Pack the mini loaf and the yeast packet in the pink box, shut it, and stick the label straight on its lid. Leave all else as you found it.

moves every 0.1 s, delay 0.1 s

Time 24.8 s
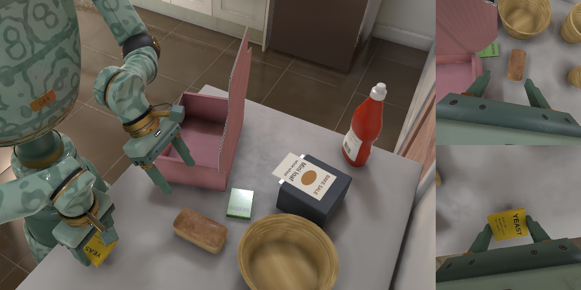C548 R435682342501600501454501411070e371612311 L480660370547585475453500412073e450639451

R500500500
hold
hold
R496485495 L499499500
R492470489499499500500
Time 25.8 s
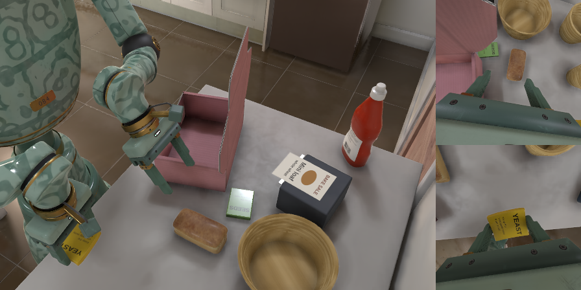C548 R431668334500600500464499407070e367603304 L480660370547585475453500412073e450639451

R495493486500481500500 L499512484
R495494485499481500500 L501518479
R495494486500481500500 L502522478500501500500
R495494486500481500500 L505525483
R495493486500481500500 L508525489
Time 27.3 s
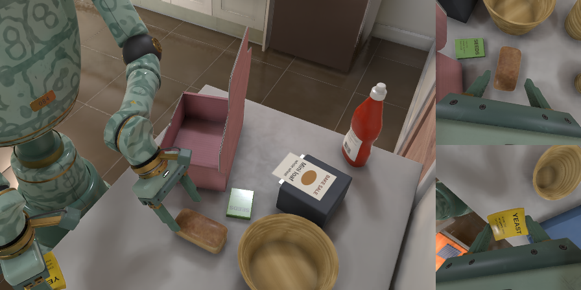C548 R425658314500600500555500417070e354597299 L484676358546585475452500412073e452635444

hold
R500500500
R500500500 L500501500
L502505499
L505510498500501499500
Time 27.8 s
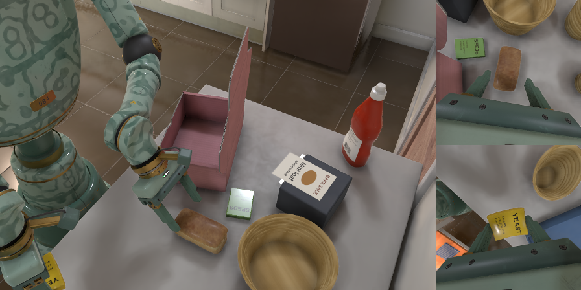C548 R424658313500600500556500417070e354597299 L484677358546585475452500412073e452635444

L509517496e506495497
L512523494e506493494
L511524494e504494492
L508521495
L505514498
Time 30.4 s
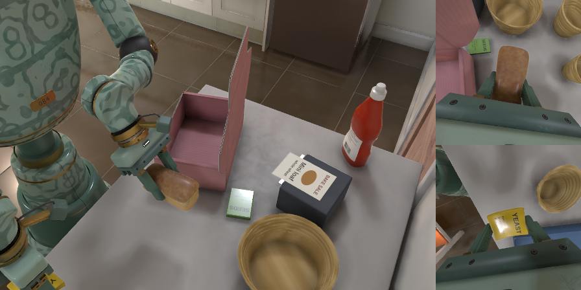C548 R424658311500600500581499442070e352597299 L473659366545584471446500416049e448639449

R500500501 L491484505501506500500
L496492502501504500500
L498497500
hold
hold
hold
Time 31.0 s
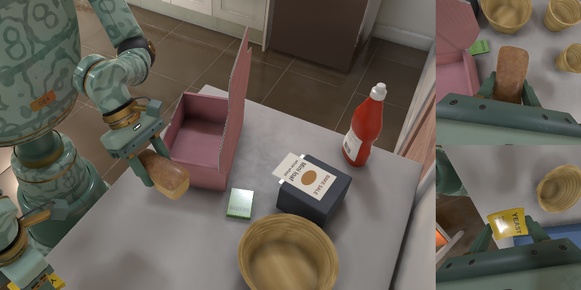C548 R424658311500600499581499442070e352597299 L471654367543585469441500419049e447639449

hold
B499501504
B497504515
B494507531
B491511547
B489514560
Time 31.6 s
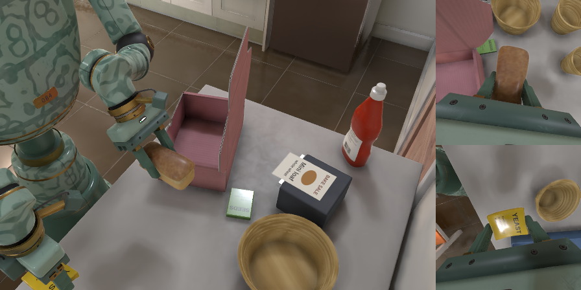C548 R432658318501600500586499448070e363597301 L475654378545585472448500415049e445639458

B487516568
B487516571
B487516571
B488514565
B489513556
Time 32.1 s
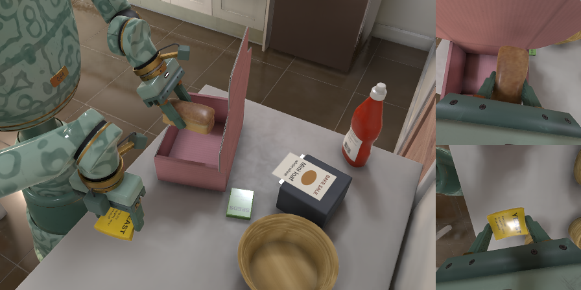C548 R454658344500600500595499469070e387597310 L482654412550585483468500405049e436639481

B492510542
B495506526
hold
hold
hold
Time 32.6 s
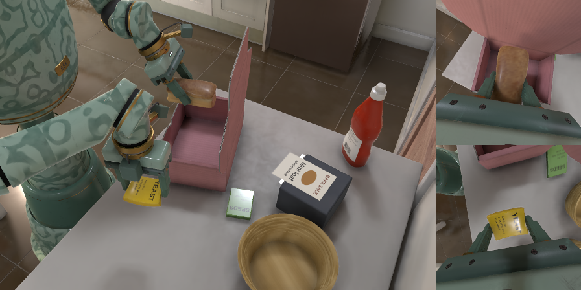C548 R462658358501600499598499480070e402597319 L483654429552585489479500402049e428639494

hold
hold
hold
hold
L504505499
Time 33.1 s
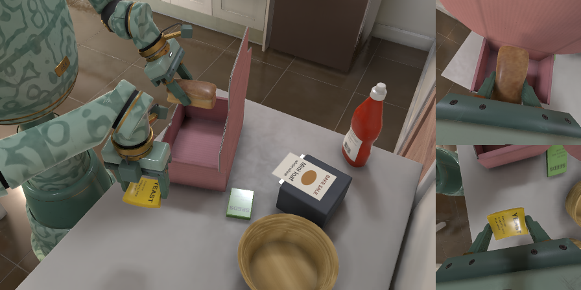C548 R462658358501600500598499479070e402597318 L483654428552585489478500402049e428639494

L508511499
L515522499
L520531498
L517538498
L511540499499500499500
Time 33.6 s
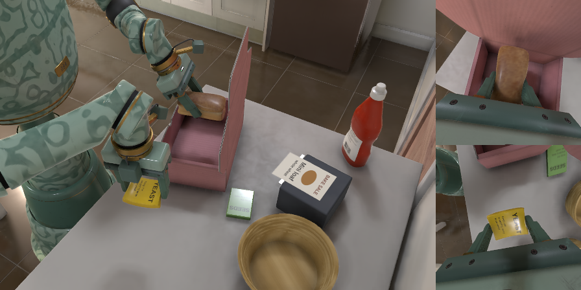C548 R462658358501600500598499479070e402597318 L490667427552585489479500402049e432637497

L504542500e501500508
L500542500e500500506
L499535500
L499527500
L499517500
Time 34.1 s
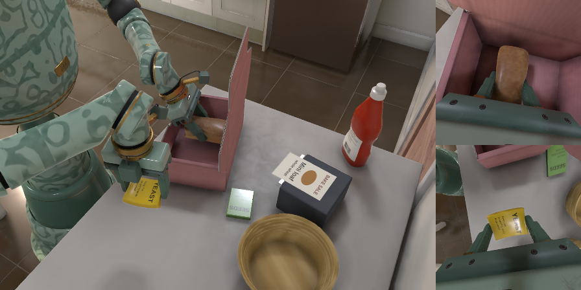C548 R462658358501600500598499479070e402597318 L492687427553584489479500402049e432638498

L499509500500501500514
hold
hold
hold
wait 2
R502500507 L499493500
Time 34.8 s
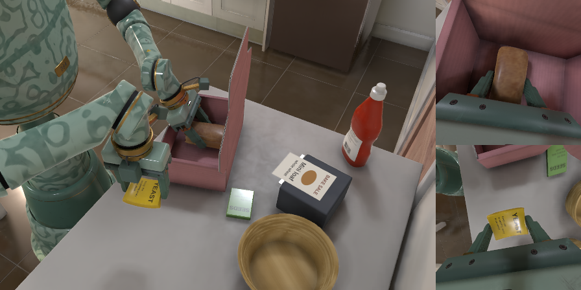C548 R462658358501600500598499479070e402597318 L492689427552584488478500402063e431638498

R506501516 L499484500
R511501530 L500471500
R515502542 L500461502500500500497
R518502549 L499458507499503500500e505497510
R519503552 L498461514499507499500e507496521
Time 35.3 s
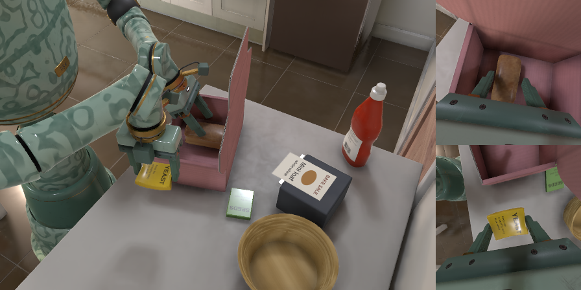C548 R468659374500600500598500479070e413600328 L491674428552584487477499403060e432637500

R520502553 L497467522498512498500
R520504552 L496473528498516498496
R521511545 L497477530498518498500
R522520536 L500479529497518497500
R519531522 L506481526497518497500
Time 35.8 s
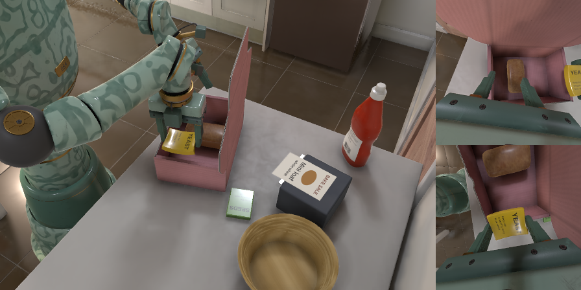C548 R479664399500600499598500479070e428604349 L490659441550581469451497413056e434632522

R514540510 L511482523498518498496
R508546502 L516483521498518498500
R503546499500501499500 L520484519497518497500
R500540499 L522485519497518497500
R499532499 L522484519497518497497
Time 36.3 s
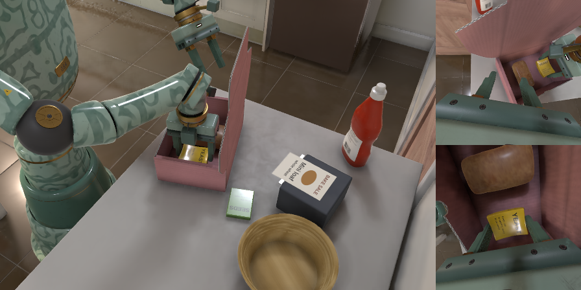C548 R483686402500600499598500479070e427614360 L498650452540577450425496434052e438621539

R499521499 L522484519498517497500
R500511498 L522484519498517497500
R500504499 L522485518498518497500
L522485519497518497497
L520485518497517497500
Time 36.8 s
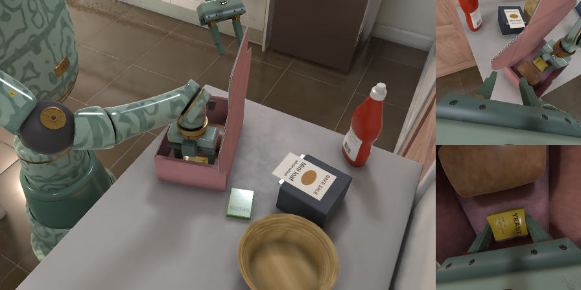C548 R483692402500600499598499479070e426616362 L510642462526573436408498461046e442612544

L518486516498515498500
L513489512499511498500
R499500499500500500518 L508493507499507499500
L503497503500504499500
L501499501
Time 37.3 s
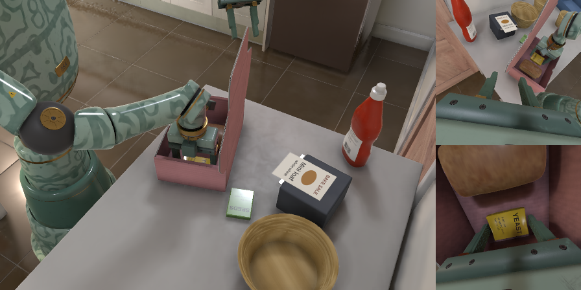C548 R483692402500600499598499479088e426616362 L516637468516570430402500478046e446608542

R500499500 L500500500500500500500
hold
hold
hold
R499492500
R499483500
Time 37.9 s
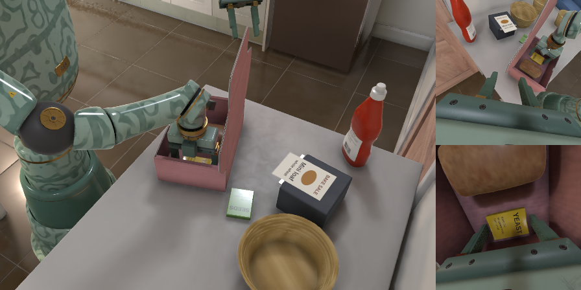C548 R483692402500600499598500479088e426616362 L516637468515570430402500478046e446609542

R499469500
R498458499501500500491
R494453495504501499500
R488454490507503498483
R482456485510506496500 L499499500
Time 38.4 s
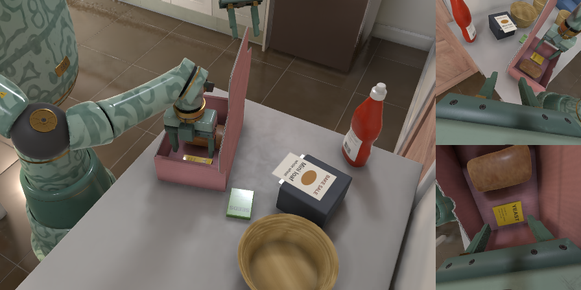C548 R482676401502600502598499478079e427611354 L516637468515570430402500478046e446608542

R480458480513508494491
R485463477514508494500
R493468476515508494500
R504473474515508494500
R512478472516508494496
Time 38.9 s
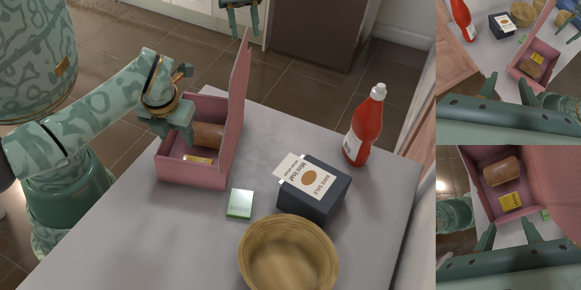C548 R476654389515596525593495463054e411605328 L516637468515570430402500478046e446608542

R518480470516508493500
R519482470515509493500
R520482469515509493500
R520482470515508493496
R520482471514508493500
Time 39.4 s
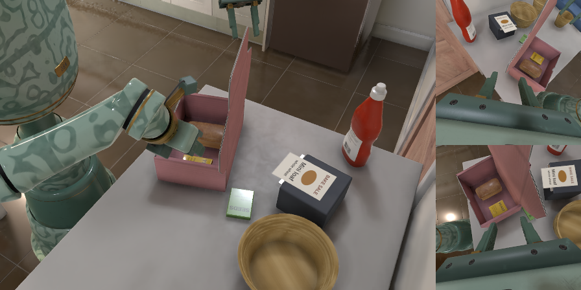C548 R484645375530585544586496450050e402604322 L516637468515570430402500478046e446608542

R518483473513508493500
R513488480510506495500
R508492487507504497500
R503496494503502498500
R501498498
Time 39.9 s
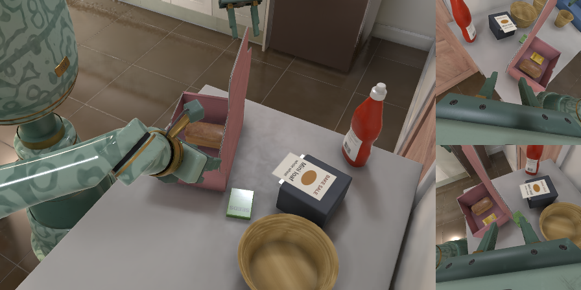C548 R492638363543570557579500439046e398605319 L516637468515570430402500478046e446608542

hold
hold
R501503503500500500497 L500503497500500500497
R504507506500500500493 L501507492500500500494
R508514511 L502513485
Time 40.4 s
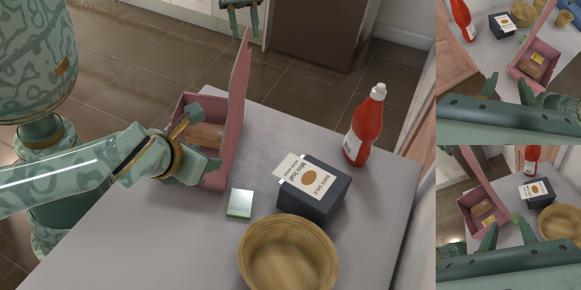C548 R493639364544570557579499439039e398606320 L517639466515570430402500478040e446609541

R512520515500500500496 L503518479500500499495
R514524518 L504522476
R514525518500500500492 L504523475500500499492
R509521517500501500500 L501519478500499500500
R503515515500502500487 L496514484500498500488
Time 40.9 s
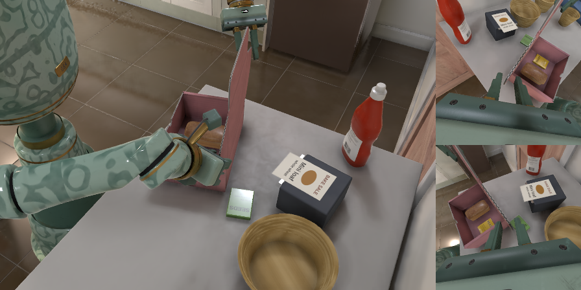C548 R500651373544570557579500439027e405612328 L519650454516570430402500478027e448615531

R495507511500503500500 L490507492500496499500
R489504510500504500493 L485503496499496500485
R487502509500506500486 L485500498499495500500
R487501507500507500500 L486500499500493500500
R488501506500510501500 L487500499500490501500
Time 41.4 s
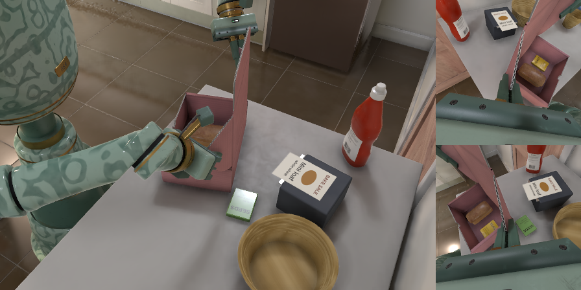C548 R496652377549569553574499432003e400614326 L513651452523570432405501469003e444617535

R490501507500512501500 L488500497500488501500
R491502508500515501500 L490500496500485501500
R493502509500517501500 L490500495499483501500
R493502509501517501500 L491500494499482500500
R494503509501517501500 L491500493499483500500
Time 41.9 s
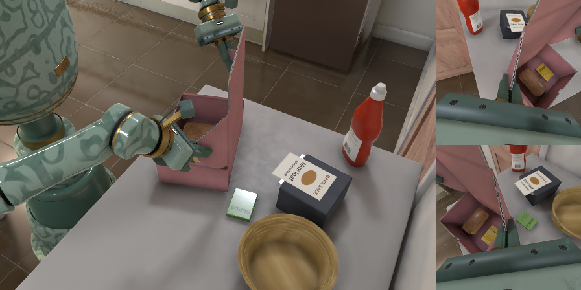C548 R492652380562569538553498415003e395616325 L508651451540569440416501446003e439620538

R495503510501517500500 L492501492499483499500
R495503510501517500500 L492500492499483499500
R495503510501516499500 L492500492498484499500
R496504510501516499500 L493501491498484499500
R497504511501517499500 L493501491497483498500
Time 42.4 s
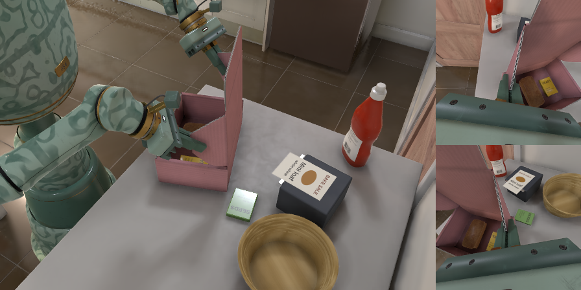C548 R489652384574566513519497402003e392627334 L504652449562566458442503419003e431631531

R497504511501517498500 L493501491497484498500
R497505510502516497500 L494501491497484497500
R496505510502516496500 L493501491496484496500
R495506510502515494500 L492502491495485494500
R495507510501514493500e492515526 L492503492495487493500
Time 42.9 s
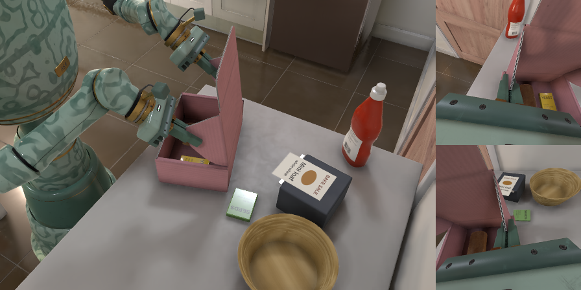C548 R488654388580558488486499401003e389639351 L501654445578559478471502404003e422642516

R494509509501511490500e489511519 L491505494494489490500
R493511508500509488500e486509513 L490507495493491488500
R492513506499506485500 L490509496493495485500
R491514505498503484500 L490510497494498484500
R491515504496501484500 L490511499494500483500
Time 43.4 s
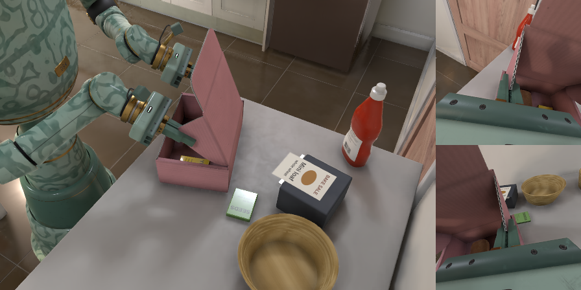C548 R484658391590536474471504405003e382644358 L496658444592537488487498401003e410646514

R492515503495499484500 L490511499495502483500
R493515501494496485500 L492511500497505484500
R493513500493494487500 L493510501499507485500
R495510500493495492500 L494507500499507489500
R497507501495496495500 L496505499499506493500
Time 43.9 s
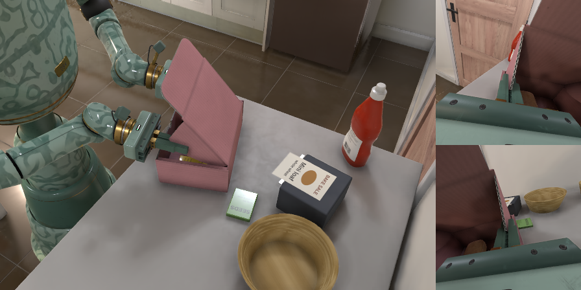C548 R481664392597511476476503403003e377644356 L494663446598512483483500401003e407646518

R499504501 L497502498499505497500
hold
hold
L498500497499503500510
L498500497499503500506
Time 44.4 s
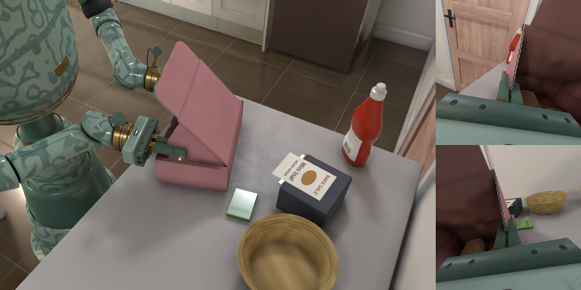C548 R480665391597507478478501402003e376644355 L493664446598507481480501402008e407646519

L499499498499503500516
hold
hold
hold
L498500501500501500503
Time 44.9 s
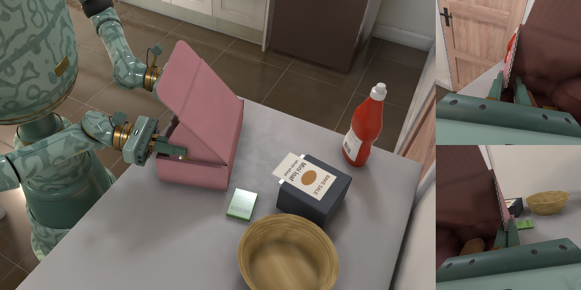C548 R480665392598507479479500402003e377644355 L493664445597507478478500402024e407645520

L486499504503504499500
L472498507507509499503e495492529
L466497509510512499500e496488536
L469495510511512499503e498485536
L478492511512511500500
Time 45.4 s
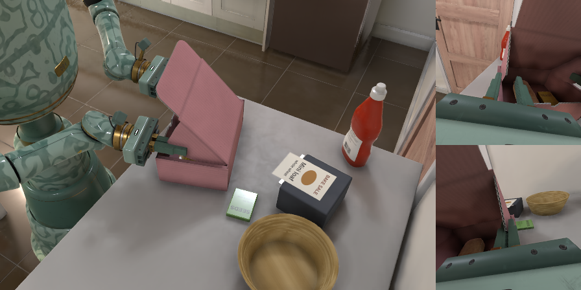C548 R480665392598507479479500402003e377644355 L480663449593510465464513408033e405641534

L488488512513510503500
L496485513514510505500
L502482514515510506505
L504481515516509506500
L504481514516508506503
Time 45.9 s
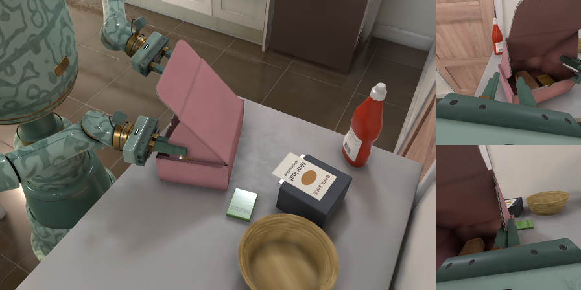C548 R480665392598507479479500402003e377644355 L478654455584529454446531422038e413628550

L504480511516508506500
L504478509516509506500
L504475507516509506500
L504474504516509507504e530472504
L504471500516508507500e533474498
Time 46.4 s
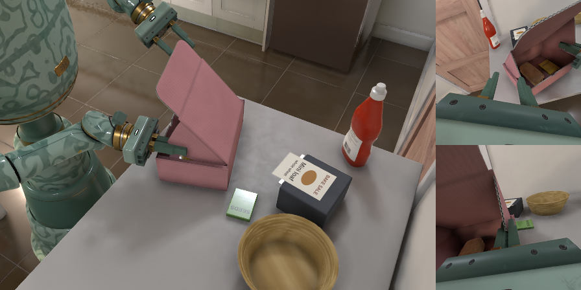C548 R480665392598507479479500402003e377644355 L479643460573549453433543440045e423616556

L503470497516508507500
L503468496516509507500
L503468495516509507504
L504468494516509507500
L504471492517509507503
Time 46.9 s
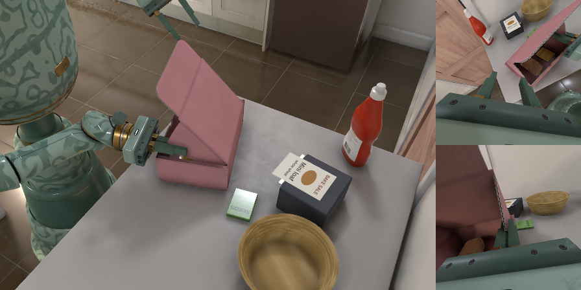C548 R480665392598507479479500402003e377644355 L481625458558571461418548468049e444601550

L504476486517509507500
L505484477516508507504
L507493466516508507500
L508501457516508506504
L508507452516509506500
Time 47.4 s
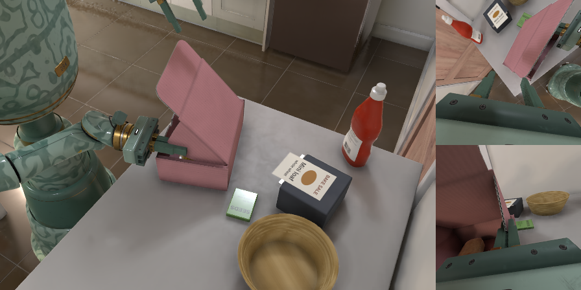C548 R480665392598507479479500402003e377644355 L484618446544586474410544493060e459591533

L508509451516509506504
L507509454515508505500
L503510460512506504500
L496512475507504503500
L489514490503502502500
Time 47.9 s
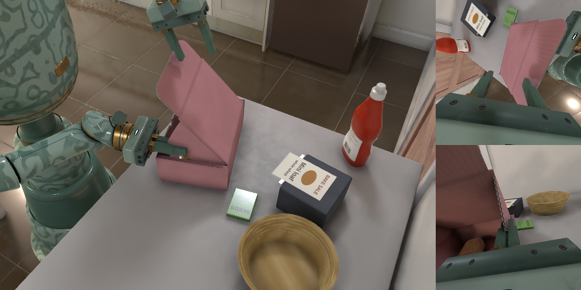C548 R480665392598507479479500402003e377644355 L487623423533594493407533516064e467584500

L485516501
L484517503
L485518503
L487520502e496517503
L490523502
